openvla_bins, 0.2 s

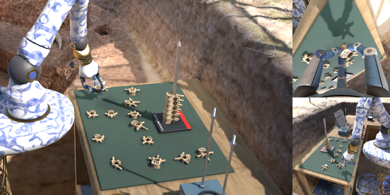R -224 -39 2051, 20 75 63, 84 -46 27, 24, tips 0 -8 146, 24 13 146, -21 12 146. Base. Camera 1110, 6 -85 -52

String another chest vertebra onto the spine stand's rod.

140 108 96 128 139 134 17 128 128 128 128 128 128 128 128 128 128 128 128
